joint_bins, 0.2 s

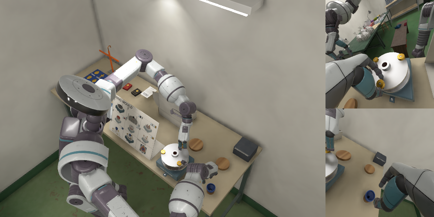R joints 94 55 -90 119 55 -53 38, 638 -116 983, 0 0 -100, 82 57 0, 22, tips 21 29 153, 22 88 155, 9 54 93. L joints 102 59 -104 115 111 -50 -58, 530 158 937, 0 1 -100, 18 98 1, 12, tips 11 -36 154, 33 -82 155, 9 -55 88. Torso joints 517. Base. Camera 388 -938 2440, 2 69 -72, 100 -7 -4

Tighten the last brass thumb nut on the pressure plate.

128 128 128 128 128 128 128 48 128 128 128 128 128 128 128 128 128 128 128 128 128 128 128 128 28 131 125 127 126 131 127 128 128 128 128 128 128 128
